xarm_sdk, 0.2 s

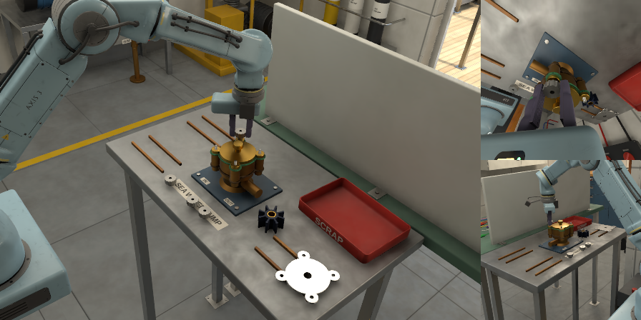R 627 -132 118, 0 0 -100, 74 -67 0, 24. Base. Camera 31 -811 717, 52 61 -60, 78 -63 4
arm.set_servo_cartesian([626.6, -132.4, 117.8, 179.9, 0.0, 48.0])
arm.set_gripper_position(289)
base.move(0.0, 0.0, 0.0)

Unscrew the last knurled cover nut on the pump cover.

arm.set_servo_cartesian([628.6, -127.8, 118.7, 179.9, 0.0, 75.5])
arm.set_gripper_position(176)
